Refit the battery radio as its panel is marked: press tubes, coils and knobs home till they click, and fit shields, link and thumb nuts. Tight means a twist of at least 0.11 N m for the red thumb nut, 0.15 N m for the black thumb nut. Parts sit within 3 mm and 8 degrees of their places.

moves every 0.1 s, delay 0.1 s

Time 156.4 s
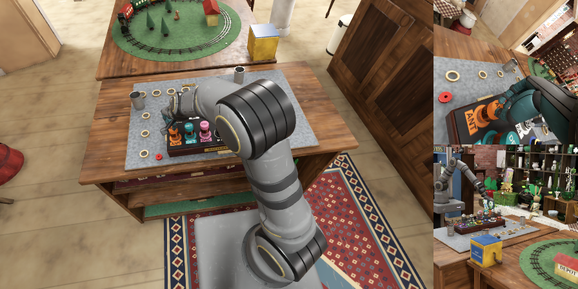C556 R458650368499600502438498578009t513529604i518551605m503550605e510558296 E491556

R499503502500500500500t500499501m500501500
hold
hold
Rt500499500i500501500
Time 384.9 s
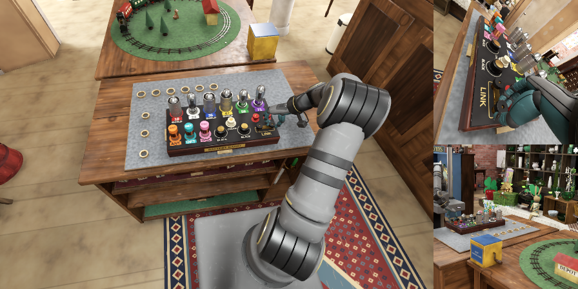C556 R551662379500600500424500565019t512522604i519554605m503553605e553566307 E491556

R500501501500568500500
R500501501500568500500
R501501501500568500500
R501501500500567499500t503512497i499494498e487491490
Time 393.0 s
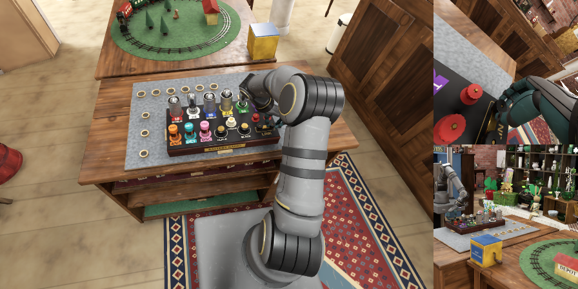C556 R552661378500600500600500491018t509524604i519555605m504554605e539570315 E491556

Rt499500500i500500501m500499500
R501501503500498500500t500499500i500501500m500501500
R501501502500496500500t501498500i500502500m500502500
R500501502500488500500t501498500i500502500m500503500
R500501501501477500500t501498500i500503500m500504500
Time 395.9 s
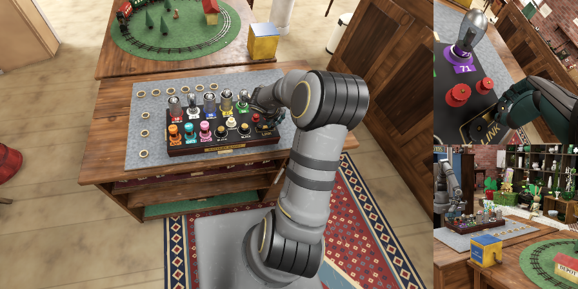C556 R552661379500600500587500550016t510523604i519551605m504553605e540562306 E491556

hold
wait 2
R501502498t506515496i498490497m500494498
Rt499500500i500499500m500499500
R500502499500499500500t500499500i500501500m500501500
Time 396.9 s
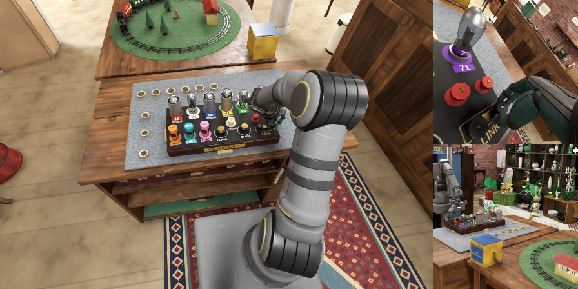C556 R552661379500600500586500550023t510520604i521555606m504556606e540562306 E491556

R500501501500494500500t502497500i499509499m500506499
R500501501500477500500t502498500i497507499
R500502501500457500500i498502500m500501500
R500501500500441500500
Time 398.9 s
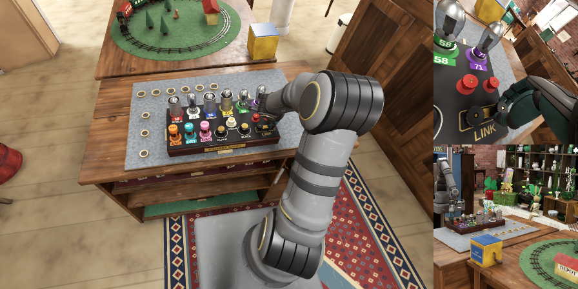C556 R552661379500600501572500569018t511523604i518552605m504554605e541560303 E491556

R502502498499527500500i498484493
R502502498499520500500i498484493
Rt508525490
hold
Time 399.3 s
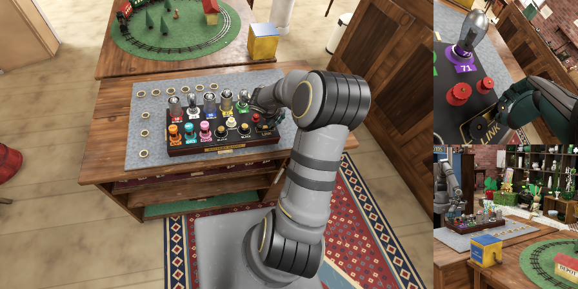C556 R552661379500600500587500550016t508523603i519552605m504554605e540562306 E491556

hold
Rt511525490m500489495
hold
Rt506513496i499492497m500494497
R501501498500500500500t499500500i500499500m501500500
R501500499t499499500i500501500m501501500
Rt500499500i499501500m500502500
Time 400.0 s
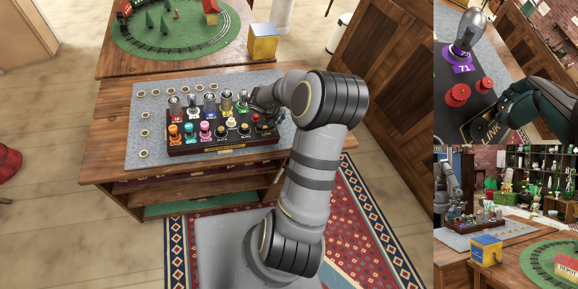C556 R552661379500600500587500549019t508522603i520553605m504555605e540562306 E491556

R501500500t500498500i499501500m500502500
R501499500t500497500i500502500m500502500
R503490498t502494500i499507500m500507500
R505475494t503495501i499508500
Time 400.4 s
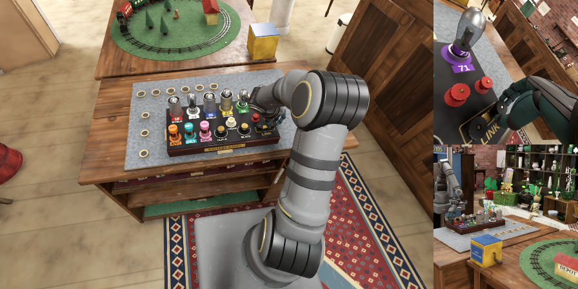C556 R552661379500600500587500549024t508520604i519556605m504557606e540562306 E491556

R507459490t503496501i499506500
R509448487t503493501i499508500m500507500
R510443486t502488500i500512500m500512500
R511441485t501484500i500516500m500516500
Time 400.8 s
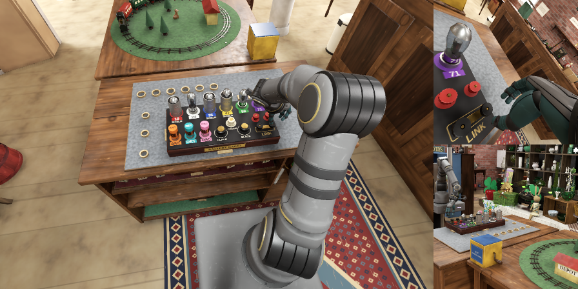C556 R554647375500600500587500549040t512513605i518566605m504566606e540555295 E491556

R510444486t501482500i500517500m500518500
R509449487t501484498i500514499m500516499
R507461491t501490498i500509498
R505477494m500505500
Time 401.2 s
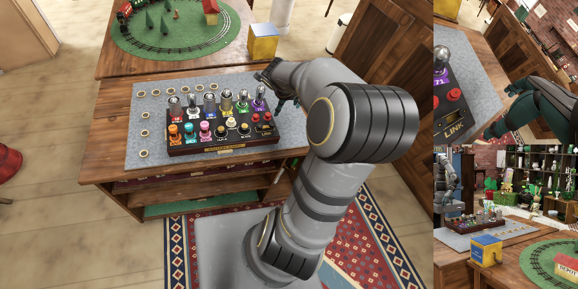C556 R557629371500600500587500549080t513492604i518586605m504586605e537550283 E491556

R502491498m500502500
hold
hold
hold
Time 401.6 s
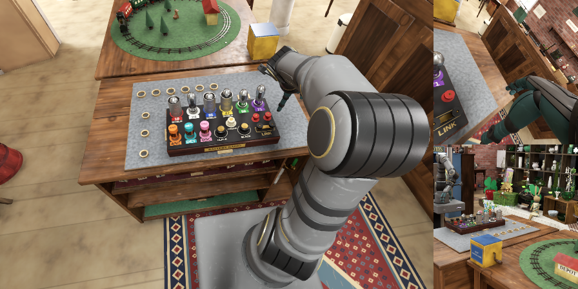C556 R558625370500600500587500549080t513490603i518589604m504590605e536549282 E491556

hold
hold
hold
hold
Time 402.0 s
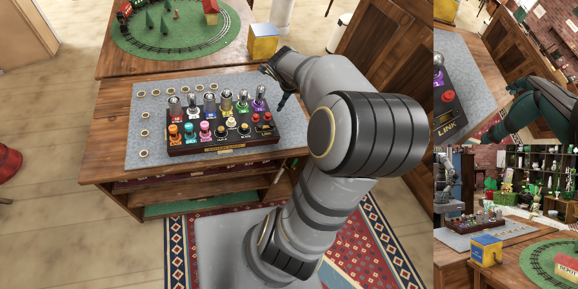C556 R558625370500600500587500549080t513490603i518589604m504590605e536549282 E491556

hold
hold
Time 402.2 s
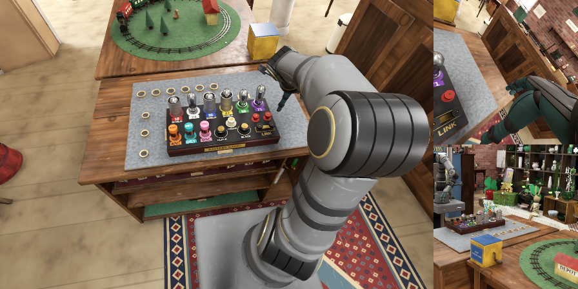C556 R558625370500600500587500549080t513490603i518589604m504590605e536549282 E491556

hold
hold
hold
hold
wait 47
done
